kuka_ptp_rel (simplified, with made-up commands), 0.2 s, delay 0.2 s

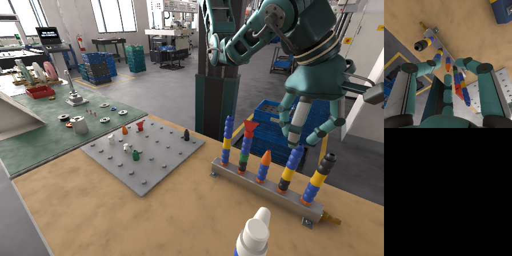R joints -38 37 81 37 -95 125, 450 373 234, 2 3 -100, 23 -97 -3, 34, tips 0 -25 152, 22 13 152, -22 13 152. Torso joints 842. Base. Camera 815 308 438, -76 -38 -52, -45 89 -1

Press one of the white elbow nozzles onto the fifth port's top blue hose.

PTP_REL {A1 5.29, A2 -3.19, A3 3.39, A4 0.80, A5 -1.33, A6 -1.33}
GRIP(41.7)
